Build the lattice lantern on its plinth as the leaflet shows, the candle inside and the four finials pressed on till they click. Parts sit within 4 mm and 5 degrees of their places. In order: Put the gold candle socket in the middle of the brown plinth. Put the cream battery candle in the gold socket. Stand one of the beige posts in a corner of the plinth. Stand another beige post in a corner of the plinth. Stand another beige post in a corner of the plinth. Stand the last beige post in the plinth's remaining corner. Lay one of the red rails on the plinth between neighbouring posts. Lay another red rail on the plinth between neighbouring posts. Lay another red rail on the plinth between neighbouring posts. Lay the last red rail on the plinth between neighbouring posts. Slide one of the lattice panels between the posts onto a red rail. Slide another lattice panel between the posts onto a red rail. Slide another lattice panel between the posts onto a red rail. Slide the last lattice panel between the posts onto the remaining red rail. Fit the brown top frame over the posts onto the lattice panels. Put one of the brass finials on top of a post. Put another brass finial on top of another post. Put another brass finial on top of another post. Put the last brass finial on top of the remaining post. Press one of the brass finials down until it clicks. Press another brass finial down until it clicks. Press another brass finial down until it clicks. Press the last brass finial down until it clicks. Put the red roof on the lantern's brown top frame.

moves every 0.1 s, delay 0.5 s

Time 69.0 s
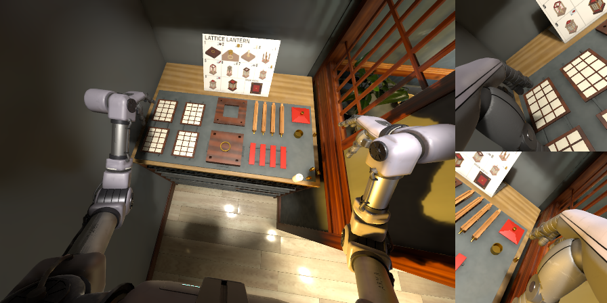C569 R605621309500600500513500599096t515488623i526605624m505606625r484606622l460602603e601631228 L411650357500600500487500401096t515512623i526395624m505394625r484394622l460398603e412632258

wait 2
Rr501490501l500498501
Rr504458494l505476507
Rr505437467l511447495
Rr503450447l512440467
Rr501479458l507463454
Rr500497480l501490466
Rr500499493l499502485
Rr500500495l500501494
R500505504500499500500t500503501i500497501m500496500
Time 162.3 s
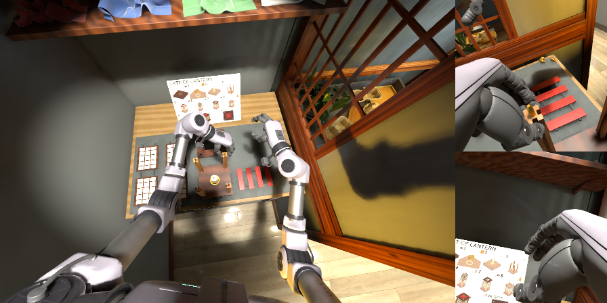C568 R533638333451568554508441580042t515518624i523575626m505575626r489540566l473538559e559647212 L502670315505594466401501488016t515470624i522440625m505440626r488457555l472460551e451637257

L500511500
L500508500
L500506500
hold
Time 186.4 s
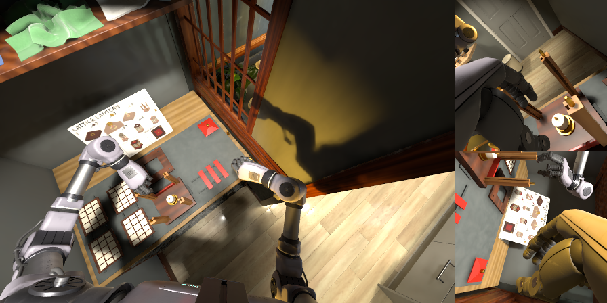C569 R521656299488557582401496489026t515527625i522567625m505568625r489541566l473538560e550655192 L414673278513599493436513576051t515487624i523421625m505421625r489460566l473462559e381627227

L492470515501483464500
L492472514503484464500
L492473512505484465500
L491474511507484465500
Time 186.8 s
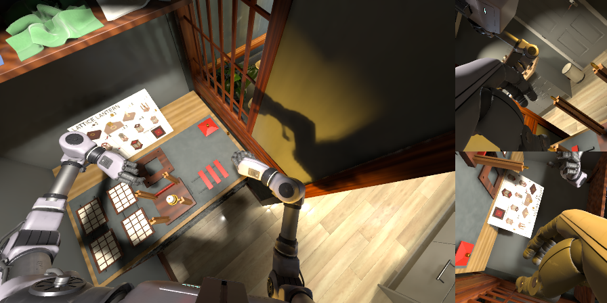C569 R521652302491549587400496492026t515527625i522567625m505568625r489541566l473538560e547655192 L415656284558581495435550558050t515486624i523421625m505421625r489460566l473462559e376621227

L490476511509485465500
L490478511510485464500
L491479510511485464500
L491480509511484465500
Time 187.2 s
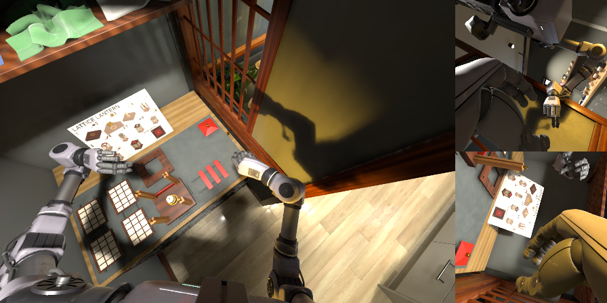C569 R521652302491549587400496492026t515527625i522567625m505568625r489541566l473538560e547655192 L413640291590540514458578546050t515486624i523421625m505421625r489460566l473462559e378623225

L491483509511485466500
L492486508510486466500
L496493506506491478500
hold
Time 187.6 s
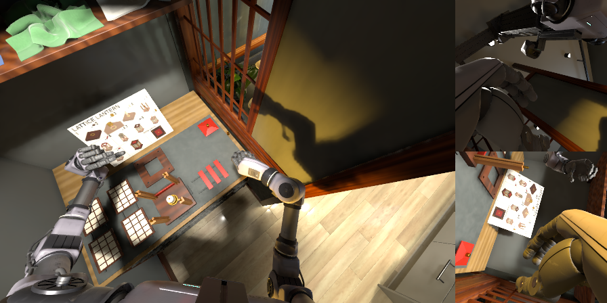C569 R521652302491549587400496492026t515527625i522567625m505568625r489541566l473538560e547655192 L409628296592487537492586551050t515486624i523421625m505421625r489460566l473462559e385631223

hold
L500500500
L500499500501499497500
L498497503504495485500
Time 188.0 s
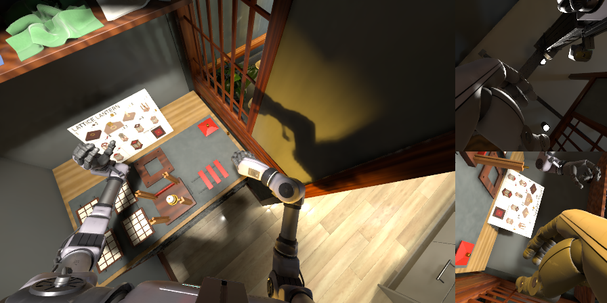C569 R521652302492549587400496492026t515527625i522567625m505568625r489541566l473538560e547655192 L404619300566442548520575563050t515486624i523421625m505421625r489460566l473462559e396640223

L496495507507490472500
L497498508508488466500
L498501508507488464500
L501506508506488463500
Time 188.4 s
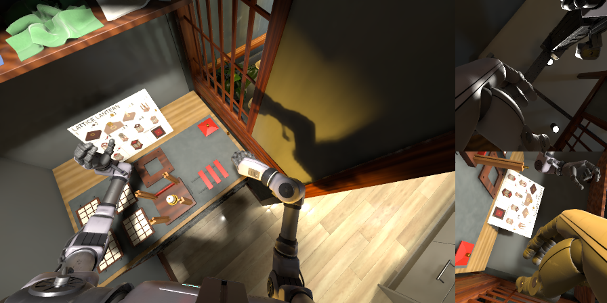C569 R521652302491549587400496492026t515527625i522567625m505568625r489541566l473538560e547655192 L404619300563440548521574564050t515486624i523421625m505421625r489460566l473462559e398641223

L504512508505488462500
L507517508503488463500
L509521508500489464500
L512526509497489465500
